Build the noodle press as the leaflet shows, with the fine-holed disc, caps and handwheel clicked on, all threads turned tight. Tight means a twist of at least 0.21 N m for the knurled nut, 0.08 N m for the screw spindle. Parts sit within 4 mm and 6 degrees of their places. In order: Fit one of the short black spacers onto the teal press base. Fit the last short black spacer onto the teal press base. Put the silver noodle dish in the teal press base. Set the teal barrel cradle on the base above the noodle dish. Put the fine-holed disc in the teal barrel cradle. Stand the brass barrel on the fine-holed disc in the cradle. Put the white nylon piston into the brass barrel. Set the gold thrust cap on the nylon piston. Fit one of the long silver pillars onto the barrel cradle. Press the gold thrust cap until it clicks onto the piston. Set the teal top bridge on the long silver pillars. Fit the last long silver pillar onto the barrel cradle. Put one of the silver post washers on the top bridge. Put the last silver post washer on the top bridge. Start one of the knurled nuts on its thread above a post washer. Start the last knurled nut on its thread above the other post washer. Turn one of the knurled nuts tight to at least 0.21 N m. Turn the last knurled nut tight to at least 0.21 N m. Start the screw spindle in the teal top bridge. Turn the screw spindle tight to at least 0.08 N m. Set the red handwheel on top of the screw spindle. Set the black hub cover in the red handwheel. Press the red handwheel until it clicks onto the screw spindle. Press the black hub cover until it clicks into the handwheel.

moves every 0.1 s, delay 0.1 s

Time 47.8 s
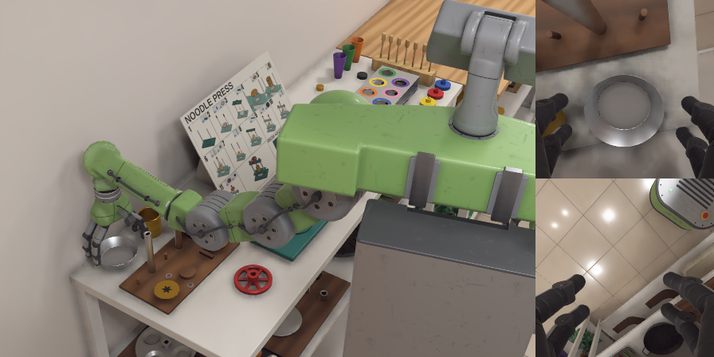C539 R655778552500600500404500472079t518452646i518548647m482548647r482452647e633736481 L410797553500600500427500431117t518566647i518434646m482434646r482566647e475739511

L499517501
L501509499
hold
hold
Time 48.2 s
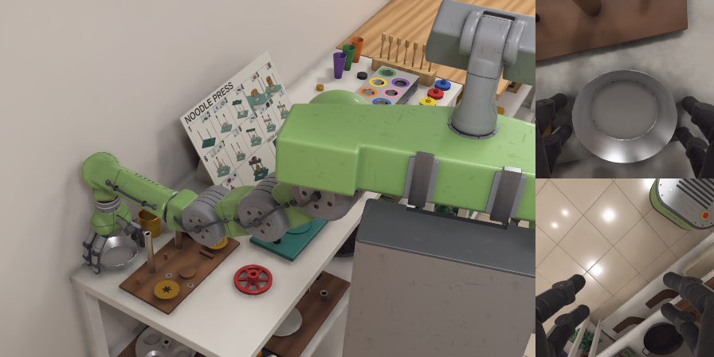C539 R655778552500600500404500472079t518452646i518548647m482548647r482452647e633736481 L409804554500600500427500431117t518566647i518434646m482434646r482566647e473737512

hold
Lt500497500i500503500m500503500r500497500
Lt500492500i500509500m500509500r500492500
Lt500489500i500512500m500512500r500488500
Lt500491500i500512500m500512500r500488500
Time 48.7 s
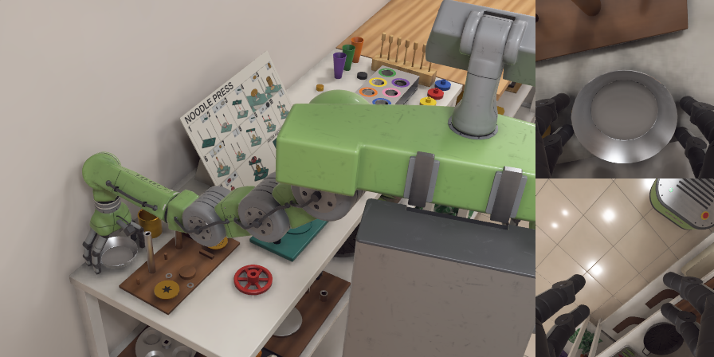C539 R655778552500600500404500472079t518452646i518548647m482548647r482452647e633736481 L409805554500600500427500431109t518563647i518437646m482438647r482563647e474738512

Lt500494500i500511500m500511500r500489500
Lt500496500i500506500m500505500r500495500
Lt500506500i500501500m500501500r500499500
Lt500502500i500505500m500506500r500495500
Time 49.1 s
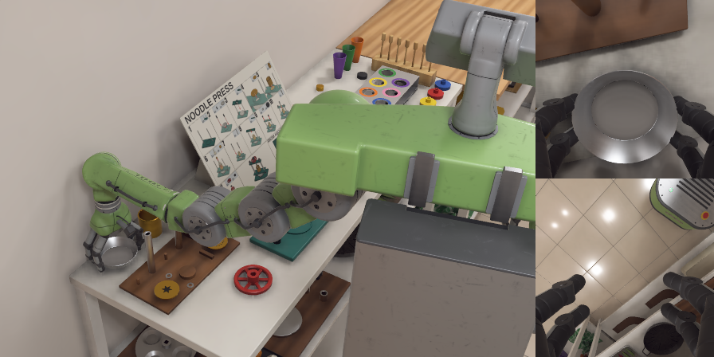C539 R655778552500600500404500472079t518452646i518548647m482548647r482452647e633736481 L409805554500600500427500431090t518554647i518449646m482449646r482551647e474738512

hold
Li500506500
Li500504501m500503501
hold
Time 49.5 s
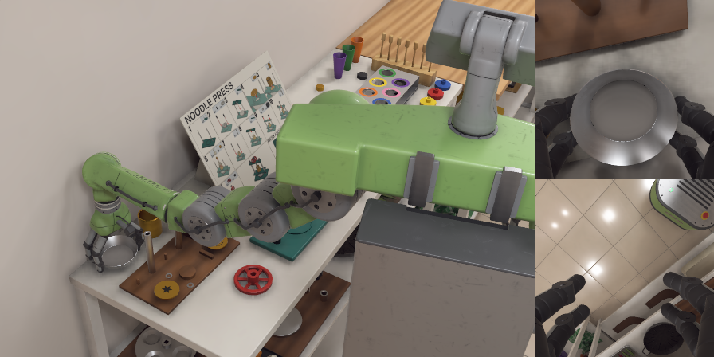C539 R655778552500600500404500472079t518452646i518548647m482548647r482452647e633736481 L409805554500600500427500431090t518557647i518451647m482453647r482550646e474738512

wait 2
L501493499
L501486499
L502480499
L504477499
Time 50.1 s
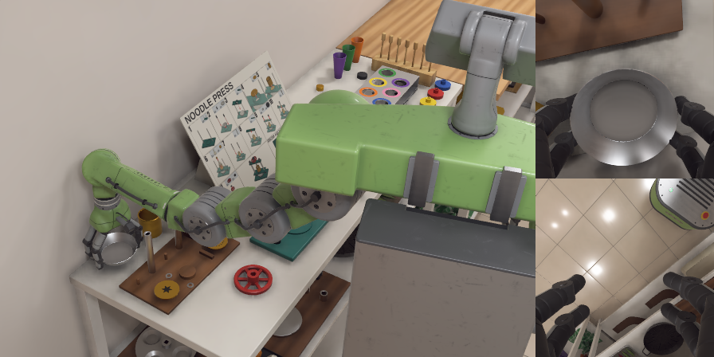C539 R655778552500600500404500472079t518452646i518548647m482548647r482452647e633736481 L409801554500600500427500431090t518557647i518451647m482453647r482550646e474738511

L508472501
L513467502
L522461505500500500500
L530455507501500500500
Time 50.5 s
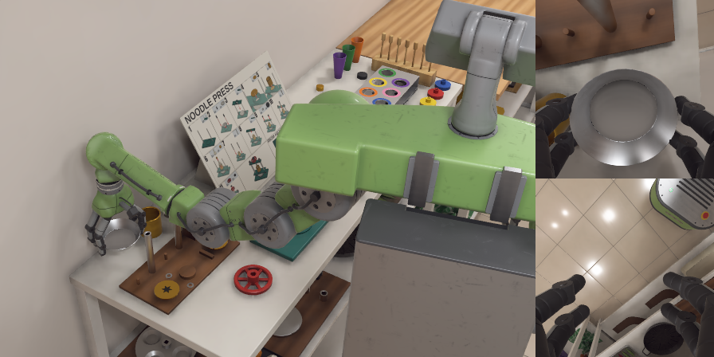C539 R655778552500600500404500472079t518452646i518548647m482548647r482452647e633736481 L413789555499600500427500431090t518557647i518451647m482453647r482550646e476739511

L537453510501500500500
L542456511r500496501
L546461513500501500500
L550468514i500503500
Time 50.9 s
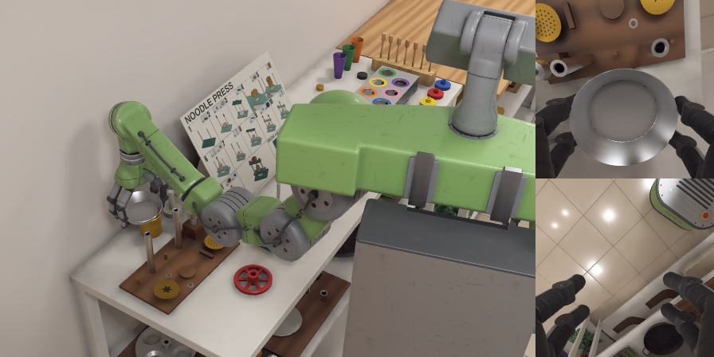C539 R655778552500600500404500472079t518452646i518548647m482548647r482452647e633736481 L428771560498600502428500431090t518557647i518451647m482453647r482550647e483738512

L553479514499502499500
L553492513499502498500
L556505511499502498500
L558513508498502498500
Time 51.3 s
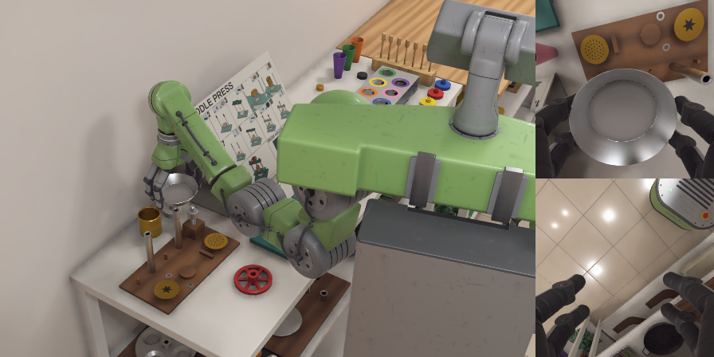C539 R655778552500600500404500472079t518452646i518548647m482548647r482452647e633736481 L450764566498600502426500433089t518557647i518452647m482453647r482550647e496731511

L557515504
L553512500
L543509497
L530505496
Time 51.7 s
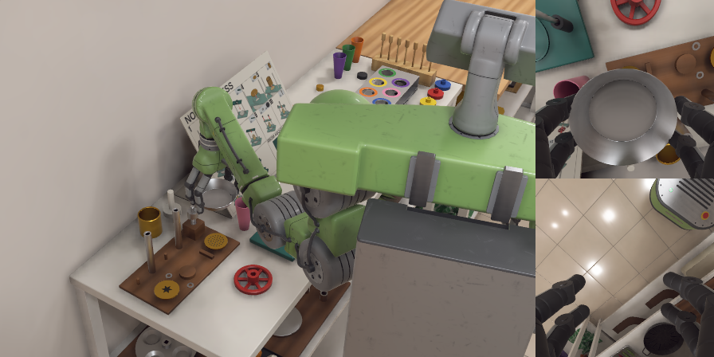C539 R655778552500600500404500472079t518452646i518548647m482548647r482452647e633736481 L472770567499600500425499434089t518557647i518452647m482453647r482550647e509735506

L515503497
L505501499
L501500499500500499500
hold
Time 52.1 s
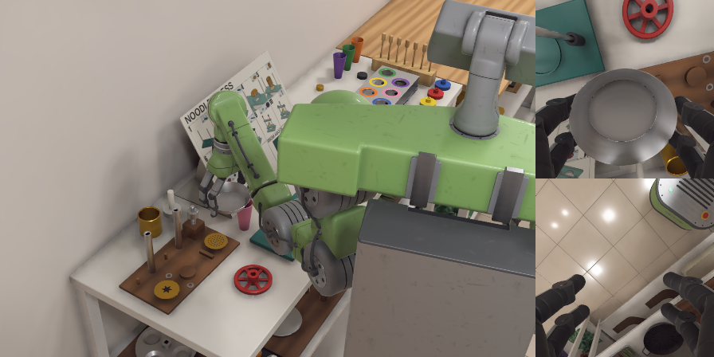C539 R655778552500600500404500472079t518452646i518548647m482548647r482452647e633736481 L478771567499600500425499434089t518557647i518452647m482453647r482549647e513737504

hold
hold
B502497505
B506491514
B510485525
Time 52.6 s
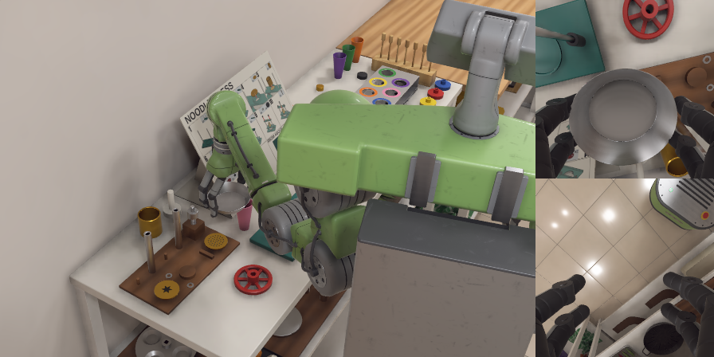C539 R655778553500600500404500471079t518452646i518548647m482548647r482452647e634736481 L478771566500600500425500434089t518557647i518452647m482453647r482549647e513737503

B514479535
B518474545
B523468554
B526464561
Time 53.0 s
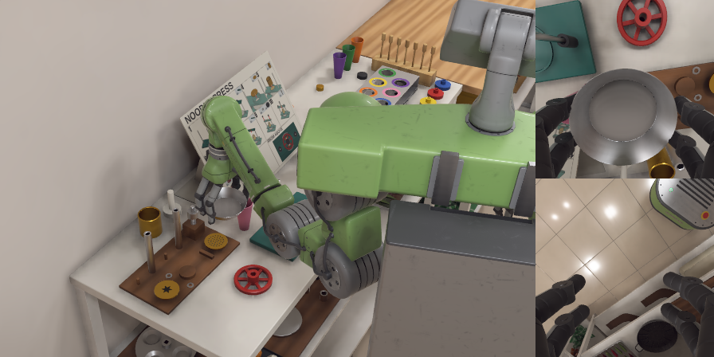C539 R653778563500600500407500462079t518452646i518548647m482548647r482452647e639736490 L475771560500600500432500427089t518557647i518452647m482453647r482550647e517737501

B529460568
B531458574
B533455578
B535454581
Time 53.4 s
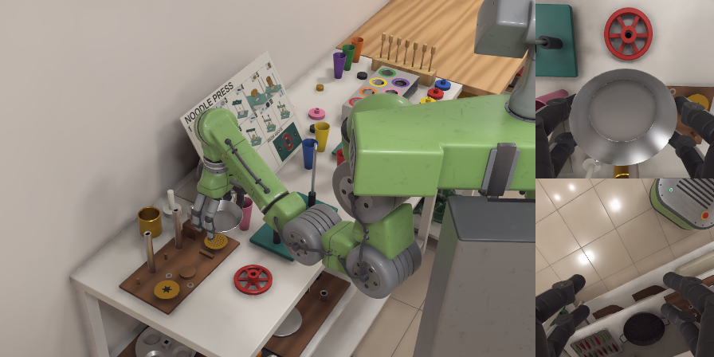C539 R647778584500600500416500445079t518452646i518548647m482548647r482452647e647736510 L473771547500600500447500415089t518557647i518452647m482453647r482550647e525737497

B536452583
B536452584
B535453582
B534454580
